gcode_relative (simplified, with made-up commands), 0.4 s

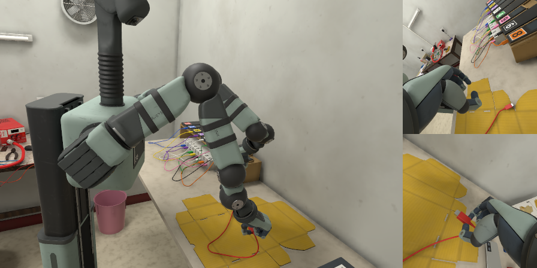R 493 -100 116, -4 21 -98, 99 16 -1, 5, tips 15 26 91, 16 50 92, 5 38 54, -8 36 47. L 469 195 192, 7 11 -99, 83 -56 -1, 11, tips 15 -23 90, 15 -56 92, 5 -37 62, -9 -34 55. Base. Camera 304 -738 647, 2 94 -33, 100 1 8

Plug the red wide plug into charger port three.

T1 G91 G1 X-0.2 Y1.3 Z-0.2 A0.0 B0.0 C0.0 S0.0
T2 G91 G1 X-0.4 Y1.6 Z-0.2 A0.0 B0.0 C0.0 S11.4
M100 (base) 0.1 0.6 0.0
